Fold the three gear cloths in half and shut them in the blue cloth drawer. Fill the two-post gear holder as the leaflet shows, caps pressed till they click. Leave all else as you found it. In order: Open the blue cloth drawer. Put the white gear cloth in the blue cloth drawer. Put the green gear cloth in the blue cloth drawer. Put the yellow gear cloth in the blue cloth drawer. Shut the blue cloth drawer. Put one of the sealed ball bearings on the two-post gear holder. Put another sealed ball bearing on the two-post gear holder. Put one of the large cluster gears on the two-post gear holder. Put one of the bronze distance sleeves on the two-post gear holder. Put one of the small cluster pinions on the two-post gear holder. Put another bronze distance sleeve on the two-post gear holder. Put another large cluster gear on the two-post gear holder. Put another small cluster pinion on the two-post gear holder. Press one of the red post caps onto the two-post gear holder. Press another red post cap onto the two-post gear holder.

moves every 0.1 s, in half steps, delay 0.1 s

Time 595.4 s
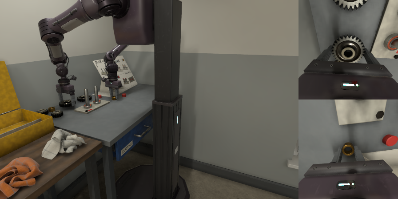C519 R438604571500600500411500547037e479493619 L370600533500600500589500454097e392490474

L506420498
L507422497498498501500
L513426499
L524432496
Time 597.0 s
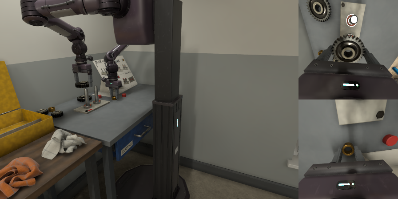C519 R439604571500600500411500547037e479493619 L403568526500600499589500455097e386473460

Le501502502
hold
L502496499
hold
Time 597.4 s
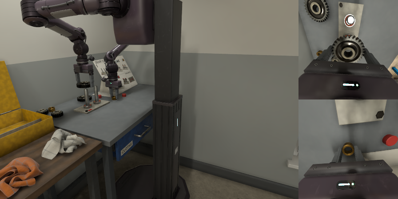C519 R439604571500600500411500547037e479493619 L405569526500600499589500455097e386473460

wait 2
L501496497
L501500497503502501500
L501502497
L503504497
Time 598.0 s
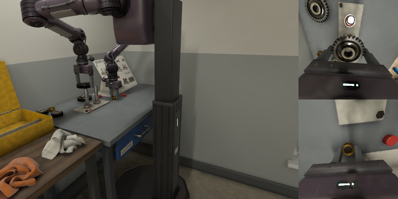C519 R439604571500600500411500547037e479493619 L405570526500600500589500454097e386474460

L501504497
L502506499
L502506499
L502506499
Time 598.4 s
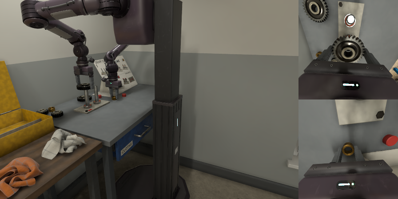C519 R439604571500600500411500547037e479493619 L405572526500600500589501454097e386475460

L502504499
L502504499
L504506498
L504504498
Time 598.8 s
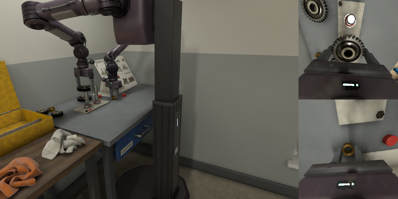C519 R439604571500600500411500547037e479493619 L404574526500600500589501454097e387476460

L502502499
L500500500
L502500499
hold
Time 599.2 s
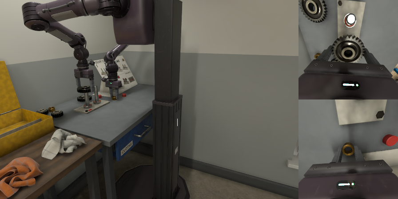C519 R439604571500600500411500547037e479493619 L404576526500600500589501454097e387477460

hold
hold
L501504497e500496511
L501514497
L502524499
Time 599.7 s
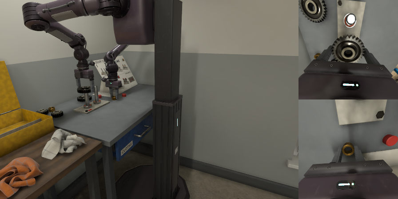C519 R439604571500600500411500547037e479493619 L405577526500600500589501454097e387477461

L502530499
L503532497
L503532497500500500500
L502532499
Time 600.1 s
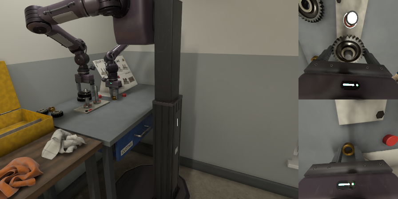C519 R439604571500600500411500547037e479493619 L404584526500600500589500454097e388481462

L502530499
L502522499
L503514497
L502504499
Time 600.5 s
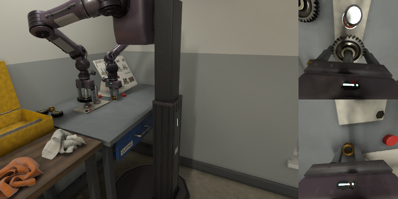C519 R439604571500600500411500547037e479493619 L404592526500600500589500454097e389485463

L502498499
hold
hold
L502498499500500500513
hold
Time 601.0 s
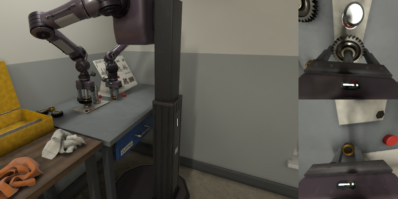C519 R439604571500600500411500547037e479493619 L404593526500600500589500454097e389485464

hold
hold
L503500497
hold
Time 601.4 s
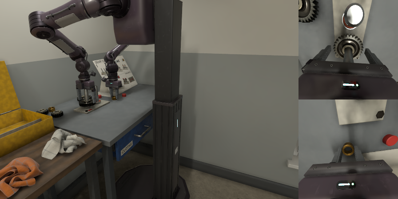C519 R439604571500600500411500547037e479493619 L404593526500600500589500454110e389485464

hold
hold
L496494486
L488490472
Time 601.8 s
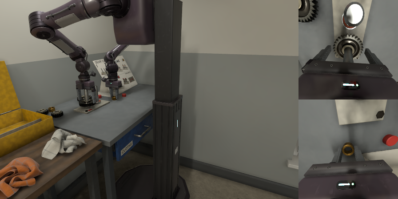C519 R439604571500600500411500547037e479493619 L404593526500600500589500454110e389485464

L477486458
L469484448500500500495
L456484445e495474454
L446488447500500500487
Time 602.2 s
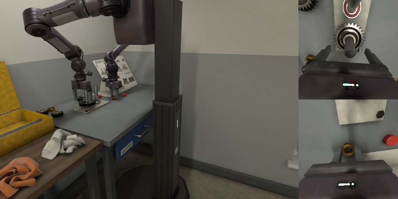C519 R439604571500600500411500547037e479493619 L400591518500600500589500454110e388482455

L437494451
L431500456500500500479
L430500459
L431500460500500500495
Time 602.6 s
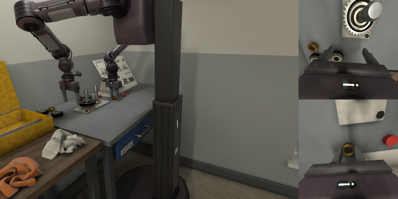C519 R439604571500600500411500547037e479493619 L386590507500600500589500454089e388478445

L441500465
R502498499 L452498471
L467498479e498492501
L477498486
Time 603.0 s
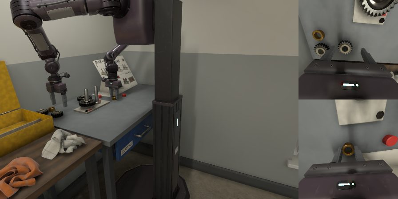C519 R438604571500600500411500547037e479493619 L372590499500600500589500454084e389476441

L491498493
L499498498501500502497
L503498501500500500497
L502498499
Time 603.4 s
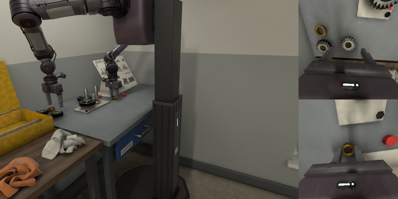C519 R438604571500600500411500547037e479493619 L369590497500600501589500454084e389475440

hold
hold
hold
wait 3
L503498503
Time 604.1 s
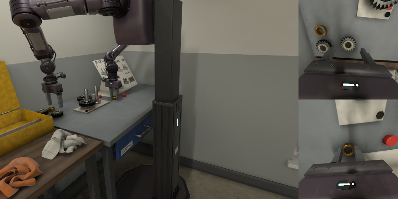C519 R438604571500600500411500547037e479493619 L369590497500600500589500454081e389475441

hold
hold
hold
L504510498
